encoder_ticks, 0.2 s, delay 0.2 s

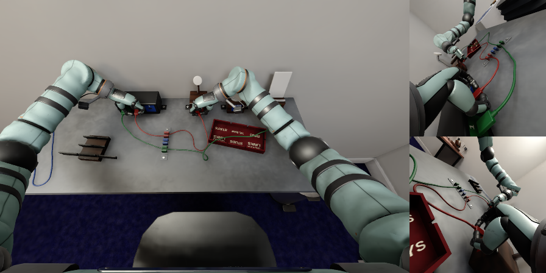R joints 57 18 -30 68 -120 87 88, 534 27 30, 1 29 -96, -16 94 29, 1, tips 11 29 90, 16 46 91, 6 38 53. L joints 51 50 -30 67 137 -102 -49, 540 262 30, -3 -15 -99, 5 99 -15, 9, tips 19 -24 91, 15 -54 91, 5 -37 53. Torso joints 209. Base. Head 0 50. Camera 156 1 514, 50 0 -86, 0 -100 0
2697,2251,1702,2827,682,3038,3047,1,11,29,90,16,46,91,6,38,53,2629,2620,1706,2809,3606,887,1492,9,19,-24,91,15,-54,91,5,-37,53,209,0,0,2048,2047,2616

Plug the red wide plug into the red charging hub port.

2697,2251,1702,2827,682,3038,3047,0,18,51,75,21,24,74,6,38,53,2619,2638,1698,2864,3560,913,1521,11,20,-22,91,14,-53,91,5,-37,53,209,0,0,2048,2047,2616
